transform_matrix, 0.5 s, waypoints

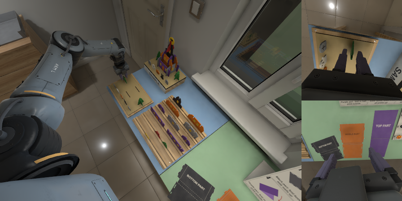R 370 -385 254, 0 0 -100, 0 -100 0, 94. L 455 618 65, 0 0 -100, 99 -16 0, 28. Base. Head 47 63. Camera 203 47 837, 31 34 -89, 74 -68 0
right matrix: 1.000 0.000 0.001 0.370 0.000 -1.000 0.003 -0.385 0.001 -0.003 -1.000 0.254; gripper: 0.094
left matrix: 0.156 0.988 0.004 0.455 0.988 -0.156 -0.001 0.618 0.000 0.004 -1.000 0.065; gripper: 0.028
base: 0.000 0.000 0.000
head: 0.828 1.098

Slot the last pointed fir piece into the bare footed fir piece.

right matrix: 1.000 0.000 0.001 0.370 0.000 -1.000 0.003 -0.385 0.001 -0.003 -1.000 0.255
left matrix: 0.146 0.989 -0.003 0.450 0.989 -0.146 0.000 0.583 -0.001 -0.002 -1.000 0.105
